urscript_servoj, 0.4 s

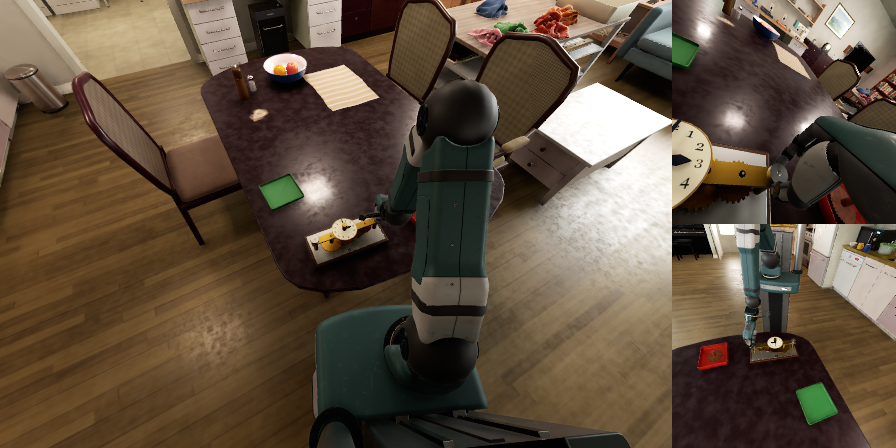R joints 5 40 131 -30 9, 521 -17 96, 5 9 -99, 98 -20 3, 10, tips 8 29 123, 17 63 125, 6 44 64. Torso joints 675. Base. Camera 10 168 863, 54 -4 -84, -8 -100 0
servoj([0.0812, 0.7024, 2.2874, -0.5269, 0.1549])
rq_move(229)
set_thumb([0.008, 0.029, 0.123])
set_index([0.017, 0.063, 0.125])
set_middle([0.006, 0.044, 0.064])
set_torso([0.675])
set_base([0.000, 0.000, 0.0000])

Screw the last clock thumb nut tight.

servoj([0.1100, 0.7438, 2.3431, -0.7001, 0.5604])
rq_move(255)
set_thumb([0.023, 0.052, 0.116])
set_index([0.019, 0.044, 0.117])
set_middle([0.006, 0.045, 0.063])
set_base([0.000, 0.000, -0.0013])
